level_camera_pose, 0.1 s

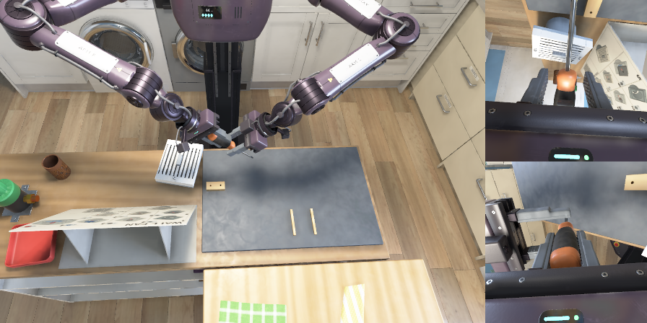R -28 762 496, 66 75 3, -75 66 -4, 29. L -2 786 498, -71 70 -4, 6 0 -100, 49. Base. Camera 1000, 4 87 49, 100 -4 0
R493691374566575503425566496029 L499697375429570496506500400049 B500500500

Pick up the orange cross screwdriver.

R493690374566575503425566496000 L499697375429570496506500400058
